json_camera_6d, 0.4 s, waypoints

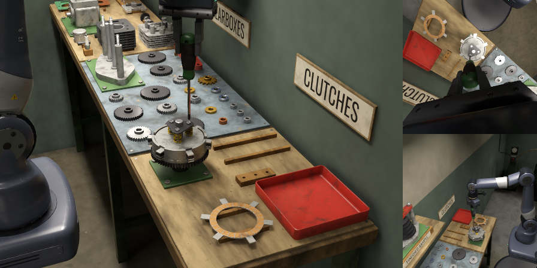R -27 -181 1107, -1 86 50, -97 -13 20, 31. Base. Camera 715, 0 -86 -51
{"arm": {"position": [-0.027, -0.181, 1.107], "rotation": [-0.240, 0.487, -0.840, -0.971, -0.128, 0.204], "gripper": 0.031}, "base": [0.000, 0.000, 0.000]}

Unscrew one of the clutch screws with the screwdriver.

{"arm": {"position": [-0.027, -0.179, 1.110], "rotation": [-0.244, 0.487, -0.839, -0.970, -0.129, 0.206], "gripper": 0.021}, "base": [0.000, 0.000, 0.000]}
